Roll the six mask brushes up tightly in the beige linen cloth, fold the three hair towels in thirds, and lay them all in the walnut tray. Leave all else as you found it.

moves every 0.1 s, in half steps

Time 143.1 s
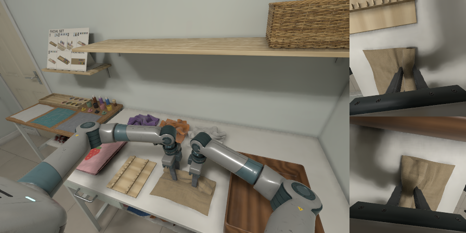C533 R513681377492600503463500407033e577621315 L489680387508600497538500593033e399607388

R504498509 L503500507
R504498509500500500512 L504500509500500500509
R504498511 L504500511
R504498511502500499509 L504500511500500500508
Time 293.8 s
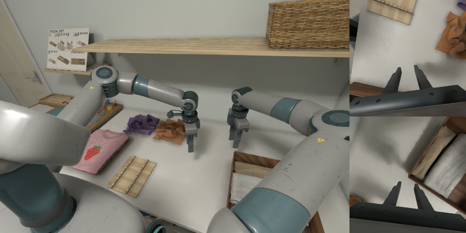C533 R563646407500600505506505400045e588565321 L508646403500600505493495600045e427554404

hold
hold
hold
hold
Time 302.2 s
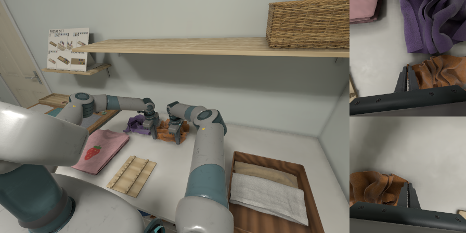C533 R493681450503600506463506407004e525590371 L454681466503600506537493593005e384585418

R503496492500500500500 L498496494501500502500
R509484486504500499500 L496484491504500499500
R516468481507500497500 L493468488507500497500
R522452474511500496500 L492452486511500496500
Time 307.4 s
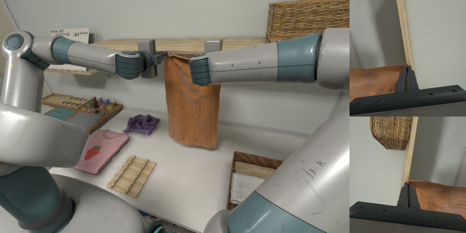C533 R540540418537510592496599490003e572518294 L486540440537511592504401510005e378520390

hold
hold
hold
hold
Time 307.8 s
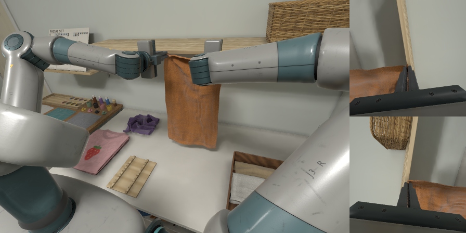C533 R540540418537510592496599490003e572518294 L486540440537511592504401510005e378520390

hold
hold
hold
hold
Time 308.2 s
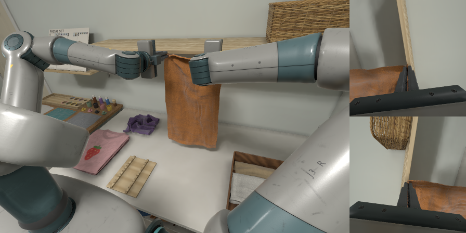C533 R540540418537510592496599490003e572518294 L486540440537511592504401510005e378520390

hold
hold
hold
hold
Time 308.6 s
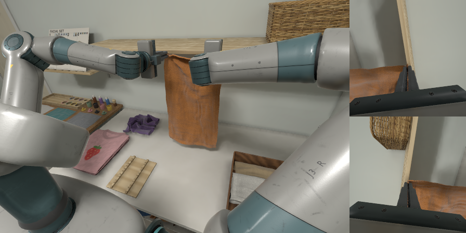C533 R540540418537510592496599490003e572518294 L486540440537511592504401510005e378520390

hold
hold
hold
hold
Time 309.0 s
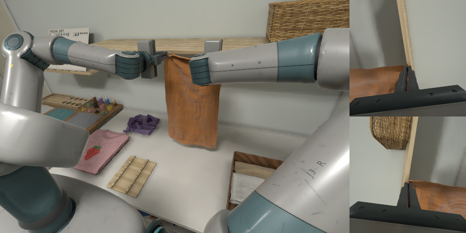C533 R540540418537510592496599490003e572518294 L486540440537511592504401510005e378520390

hold
hold
hold
hold
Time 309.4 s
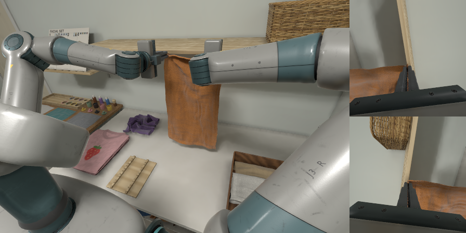C533 R540540418537510592496599490003e572518294 L486540440537511592504401510005e378520390

hold
hold
hold
hold
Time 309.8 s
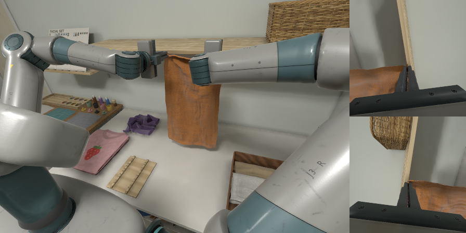C533 R540540418537510592496599490003e572518294 L486540440537511592504401510005e378520390

hold
R510510503498500501500 L504510505497500499500
R520522507494500502500 L509522512494500500500
R529534512493500503500 L514534518493500503500
R530540512491500504500 L514538518491500504500
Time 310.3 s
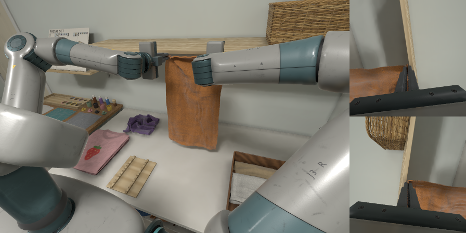C533 R543543420537513592495599488003e573520294 L487543441537513592505401513005e379521391

R527542509491500504500 L512542515491500504500
R522544502489500504500 L507544508489500504500e515510511
R516546496487500505500 L504548500487500505500
R511548489485500506500 L500548494485500506500
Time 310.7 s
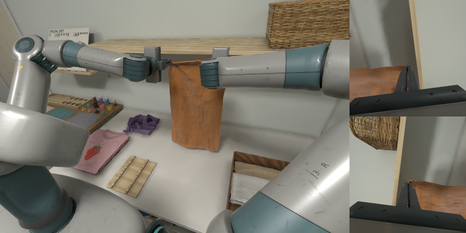C533 R547550421536520591492598482003e576523295 L489550444536520591508402518005e382523393

R506552483483500507500e503502497 L497552486483500507500
R502554478481502507500e500500496 L495554481481500507500
R498556473479502506500e499498496 L490558476480498508500
R492558469477502507500 L486560471478498509500
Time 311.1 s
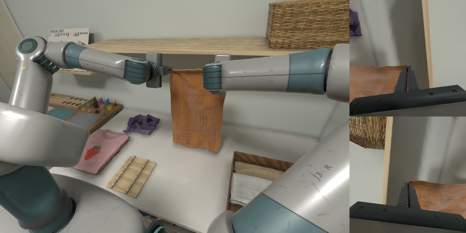C533 R548559418535530589489595472003e577523293 L489559441536530588511405528005e382525394

R487562462475500508500e509510501 L482562464476498510500
R485564456474500510500e516518502 L479564457474498510500
R481566447472502511500e515518500 L476564449472500511500
R478566440470502512500 L475566441470500512500
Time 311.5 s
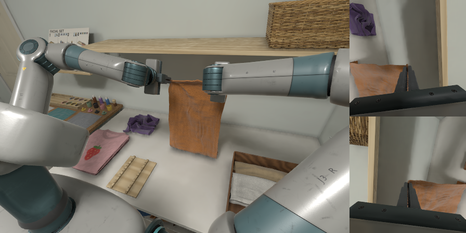C533 R546569413533542585485591461003e579525293 L487568436534542584515409539005e382525395

R474566433468502512500 L470566435470500512500
R471568427468500512500 L465568428469498514500
R469570422468500511500 L464568424469498514500e500498500
R468570418466502511500 L465570421467498515500
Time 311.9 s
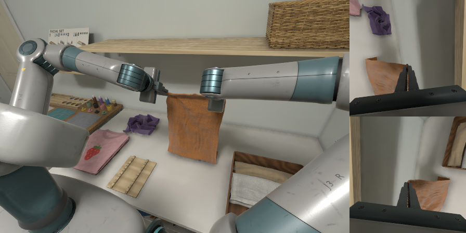C533 R541581401529559575478581445003e580526291 L483581424530559575522419555005e382526395

R467572416466502511500e498494494 L464572420467500513500
R468572418467502513500e498496494 L464574420465500514500
R468572420467500513500 L463574422467500513500
R469574422467500513500 L465574423467498515500
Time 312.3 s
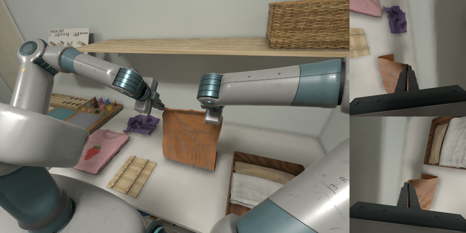C533 R536593388524573563473568432003e580525289 L478593411526574562527432568005e381527396

R471574427466500511500 L467574427467498515500
R475576430466502511500 L471574432467498515500
R474576435466502511500 L470576435467500513500e510528520
R474574435468502511500 L471576438468500512500e510528520
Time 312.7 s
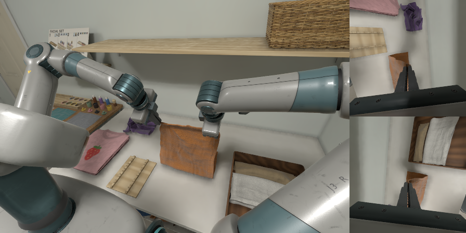C533 R532606377519585549468552421003e582527291 L473605400519585548532448579005e383530398

R475574437468500511500 L471574438468500513500
R475574437470500512500e505518524 L472574440470500512500
R476572440470500512500 L473572442470500512500
R477572442470500512500 L473572444471500514500
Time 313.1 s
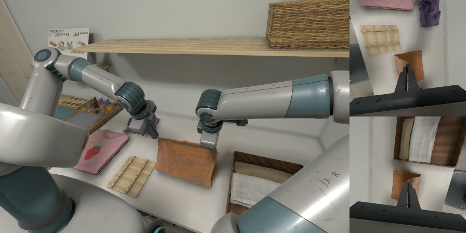C533 R528618368513593534465536413003e583530294 L469618391514593533534464587005e385535402

R478570444471500509500 L474570446473500513500
R479568446471500509500 L477568447473500513500
R480564450473500508500 L478566449474500510500
R481562452474500510500e504526533 L477564453474500510500
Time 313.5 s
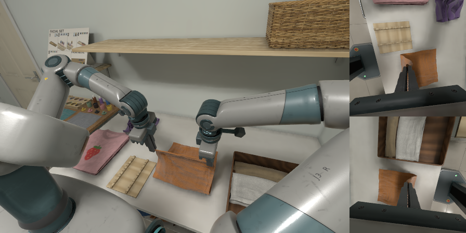C533 R525629359507598519464520409003e584535299 L466629382508598519536480591005e387542406

R482560454476500510500 L478560455476500510500
R482558455478500509500 L479556457476500510500
R484554459479500506500 L482554460478500509500e511540517
R485548463481500505500 L483548464482500509500e513538516
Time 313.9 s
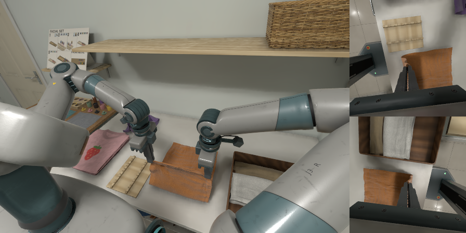C533 R522639353502600507463507407003e585539303 L463639376503600506537494593005e389550410

R490534474486500503500 L488534475488500507500e509528512
Le506520509
hold
hold
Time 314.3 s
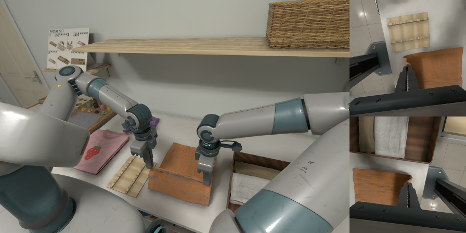C533 R521643350500600501463501407003e585541306 L462643373500600500537500593005e390553411

hold
hold
hold
hold
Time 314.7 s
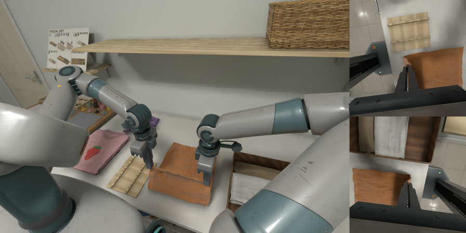C533 R521643350500600501463501407003e585541306 L462643373500600500537500593005e390553411

hold
hold
hold
hold
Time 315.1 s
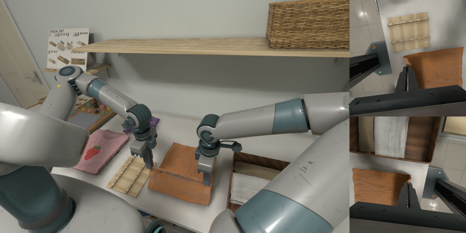C533 R521643350500600501463501407003e585541306 L462643373500600500537500593005e390553411

hold
hold
hold
hold
hold
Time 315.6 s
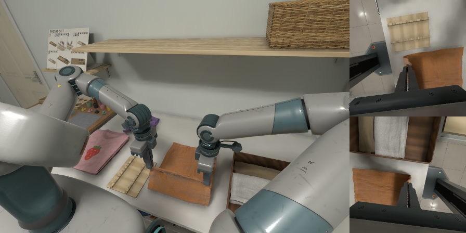C533 R521643350500600501463501407003e585541306 L462643373500600500537500593005e390553411

R502500506493500503500 L498502507494500502500
R506504515487500505500 L502504516487500505500
R508508525479500506500 L507510528480500508500
R509514533475500508500 L510514535476500510500
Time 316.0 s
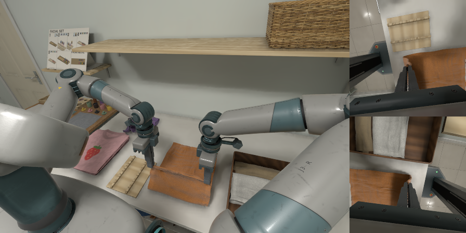C533 R522644352497600494463493407003e586543308 L463644375497600493537508593005e389556412

R511518539471500509500 L511518539472500511500
R512522542470500512500 L511522543470500512500
R513528544467500513500 L513528544467502513500
R515534548465500514500e479554577 L513534549465502514500e527566515
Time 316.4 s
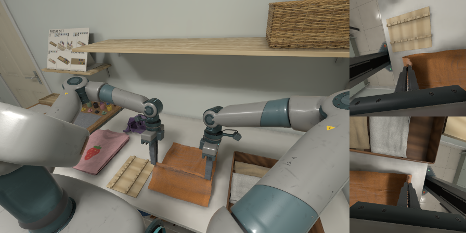C533 R524648359490596476464474410003e585550316 L465648382490596476536526590005e389565415

R515540550462500513500 L514540551464500517500
R514546552462500513500 L514546551464500517500
R514554551463500515500e474602588 L514554551461500515500
R513560549463500515500e472618586 L513560549461500515500
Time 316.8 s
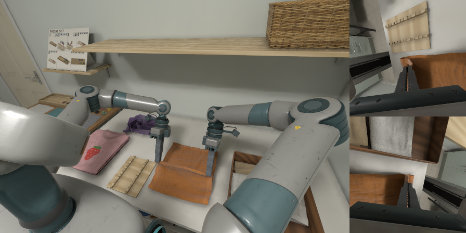C533 R526655367483589458467454417003e581561330 L468655390483589458533546583005e396577417

R513564544465500514500e467616580 L511564545463500515500
R511564539467498513500e455606578 L512562541468500513500
R511558532472498511500e454592568 L507558534472500511500
R508552525476500510500e454582559 L506552526476500510500
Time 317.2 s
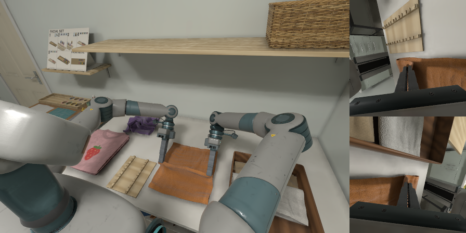C533 R529667375475576440472435429003e575579342 L470667398476576439528565570005e405591417

R505546519479500506500e455572550 L504548520480502510500
R506542515483500505500e457566545 L504542516484502508500
R504536511487498505500e463556536 L503536512490502506500
R503530507491500504500e471544529 L502530510491500504500
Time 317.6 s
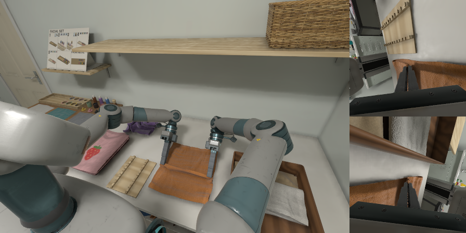C533 R530674378473568432475427436003e569589349 L471674401473568432526573563004e414601415

L500518504
R500508500
hold
hold
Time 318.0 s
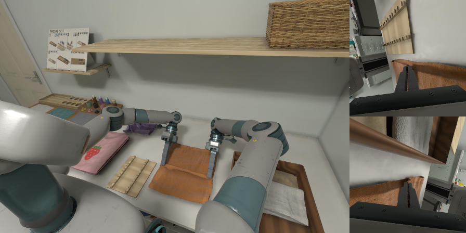C533 R530676379472567432475426438003e567592350 L471676402473567431525574562004e416604414

hold
R493500503 L493500503
R490500506498498501510 L488500507500500500510
R489498504498498501506 L485498506500500500504
R492494501500500500503 L489496500
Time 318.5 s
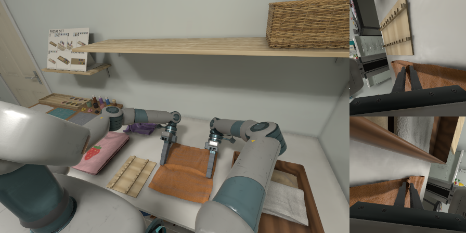C533 R529676380472567431476426438008e566593351 L470676403473567431525574562007e415604415

R494492496 L494494496500500500509
R496492495 L499492496
R502492506 L502492506
R507494519 L507494519
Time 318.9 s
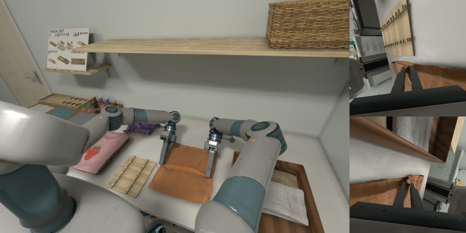C533 R528675379472567431475426438016e566592351 L470675403473567431525574562016e414603415

R513494532 L512494530
R512496536 L515496537
R513496538 L515494537
R514494535 L513494533
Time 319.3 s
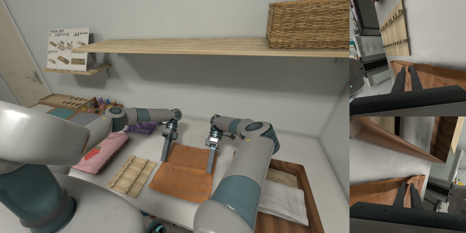C533 R531675385472567431475426438016e562594354 L472674409473567431525574562016e420605413

R513486533505498496500 L513488532506500498500
R513478532512500493503e485480510 L510480530514500497503
R514470535522500491500e496458506 L512470536522500491500
R517466543528500489503e501454497 L514466542528500489504e498448505
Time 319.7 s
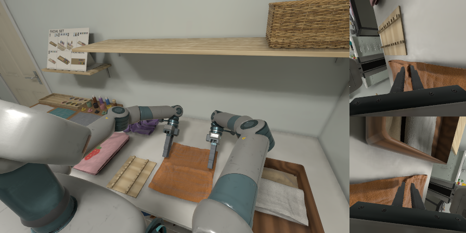C533 R533672391474571435473430434019e560592356 L474672414474571434526570566019e423602412

R521468552532500487500e502456499 L520466550532500487500
R524470561533500487500e498460501 L523470558533500487503
R527474569535500486500 L528474564535500486500
R529480573537500485505 L529478568537500485500
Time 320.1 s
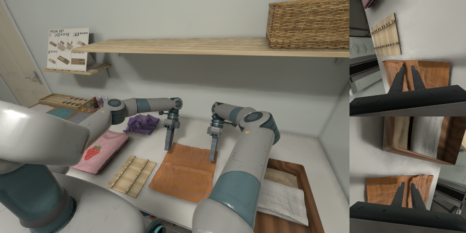C533 R537667401479583449469445422022e561584355 L478667423479583449531555577024e421593413

R528484575537500485500 L530484570537500485500
R530490576537500485500 L529490573537500485504
R529500574537500485500e496482501 L528500571537500485500e503478497
R529508573537500485504 L527510569537500485500e500484500
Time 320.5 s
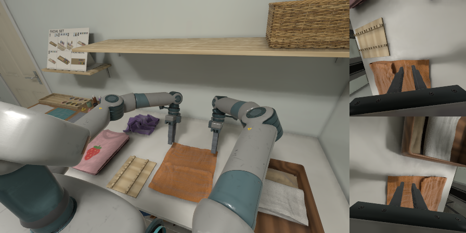C533 R542666414487594467465465413027e561579354 L483665436487594467534535587028e420587413

R525520563535500486500 L525522559535500486500e496492501
R521528554532500487500 L520530550532500487504e494500502
R515534539528500489500 L514534535527500487500
R510536526524500490500 L510534524523500489500
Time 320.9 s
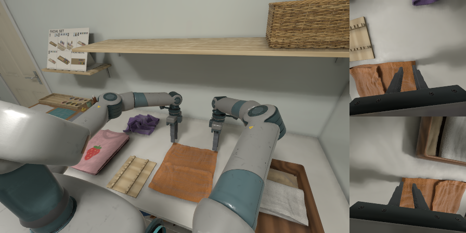C533 R546670424494599485463484408031e563577353 L487670445493599485536516592032e418585414

R505526513 L504524511
L501512504
R498502501504500499500
hold
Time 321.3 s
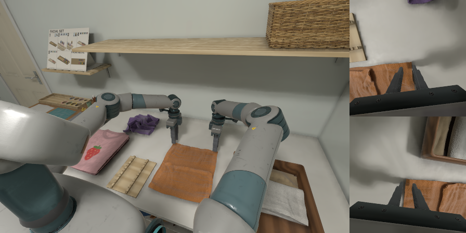C533 R547674425496600492463491407031e564578351 L488673446497600491537509593032e416586415

hold
hold
R499504496 L499504498
R499512496 L499512498
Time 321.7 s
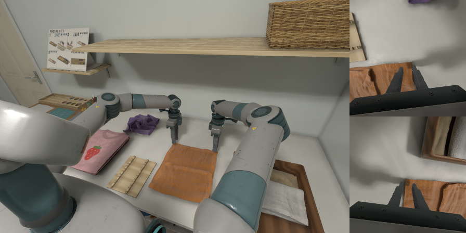C533 R547674425497600492463491407031e564578351 L488674446497600491537509593032e416586415

R498522494498500501500 L500520500
R498526494498500501503 L498526501
R496528495 L498528501499500503500
R496528495498500501500 L498530501
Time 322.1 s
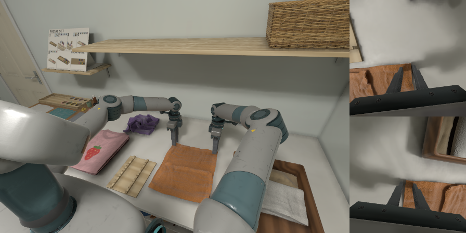C533 R547678425496600491463491407034e564580352 L488678447496600491537510593032e417589415

R495526493 L500526500
R498520494498500501494 L498522501500500500496
R498512494
R498504494500500500492 L499506496500500500494
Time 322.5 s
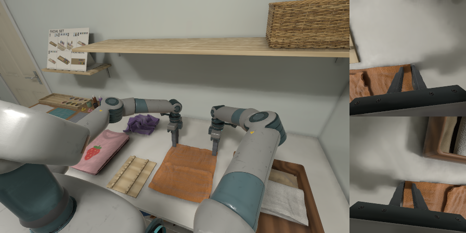C533 R546681424496599490463490408026e564583352 L488681447496599490537510592024e418592414

R495504493500500500494 L498504494
R498504494500500500492 L498504494500500500493
R498504494 L497504493
R498504494500500500492 L495502493500500500493
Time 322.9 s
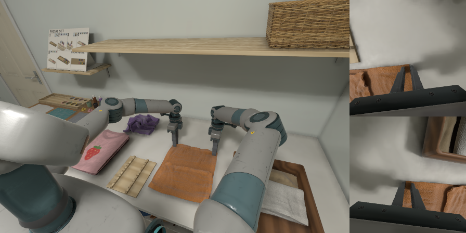C533 R546681424496599491463490408014e564583352 L488681447496599491537510593014e418592414

R497504493
R497504493500500500494 L495504493498500501494
R496504491 L497504493
R496506491499500498496 L494504491498500501497
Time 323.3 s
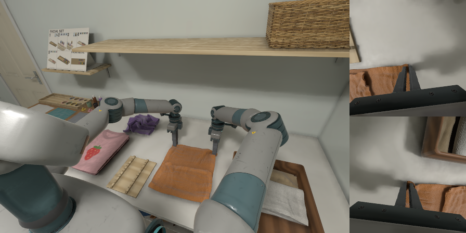C533 R546681423496599491463490408006e565583352 L488681446496599490536511592008e418592414

L494504491
R499506496500500500497 L495506493500500500497
R499506496e492504507
hold
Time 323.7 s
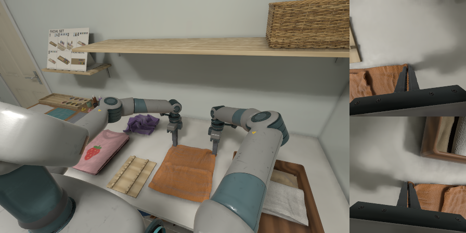C533 R546681423496599491463490408004e565582351 L488681446496599490537510592006e417591415

hold
L495508498500500500497
hold
hold
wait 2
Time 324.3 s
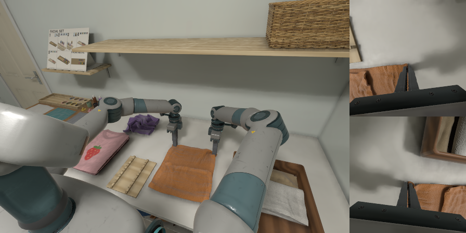C533 R546681423496600491463490408004e565582352 L488681445496599490537511592005e417591415

R498492494 L495494498
R497478493 L493480494e500484500
R496462489501500497500 L493464492503500501500e491468499
R495446487 L492450486
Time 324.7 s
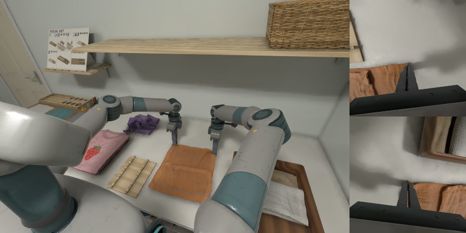C533 R545678422496600491463490407004e566580351 L487678445496599491537510592003e416589415

R493434481504500499500 L492436480504500499500
R492430475504500499500 L490430474504500499497
R489426468504500499500 L488426468506500498500
R486422460504500499500e519442467 L485420461506500498500
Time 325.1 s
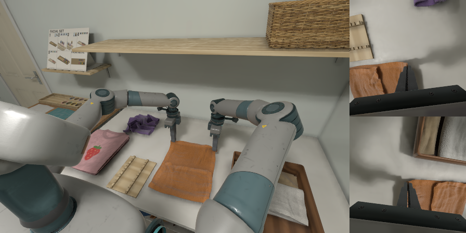C533 R544667418497600493463493407004e569572346 L486667441497600493537507593003e411581415

R483420453506500498500e521434460 L481420452506500498500
R481422445507500497500 L478422444506500498500
R478428438509500496500 L475430437507500497500e459440495
R476436434509500496500 L475436432509500496500e458440493
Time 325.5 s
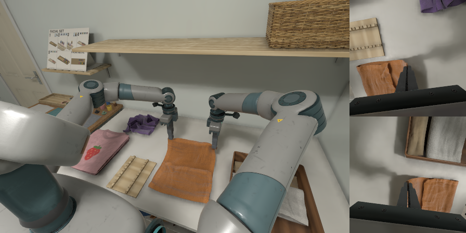C533 R541654410499600498463498407004e573560338 L483654432499600498537503593003e403570415

R473442427511500496500 L472442425513500495500e455440490
R471446421513500495500 L470446419515500494500e457444489
R469454416515500494500 L468456414515500494500e456448487
R467462412515500494500 L467464410513500495500e464452486
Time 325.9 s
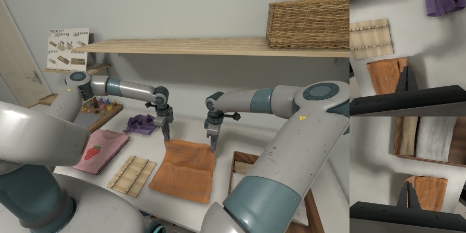C533 R537646397502600506463507407004e578550327 L478646419502600507537493593003e395560413

R466480408511500496500e529486448 L466480408509500496500
R466494408507500497500e534504454 L465494406507500497500
R465510406506500498500 L464510404506500498500
R467522406 L464520404504500499500
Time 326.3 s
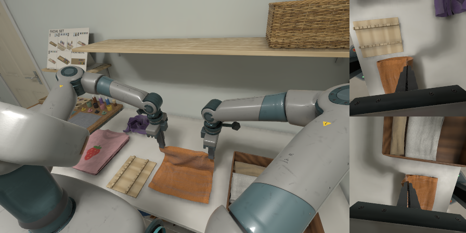C533 R531645382504599512463513408004e583548318 L473645404504599512536488592003e390553411

R465530406504500499500 L464530404
R467534410 L464534409502502499500
R468538418e507510495 L469540416
R471542427e505512502 L471544426
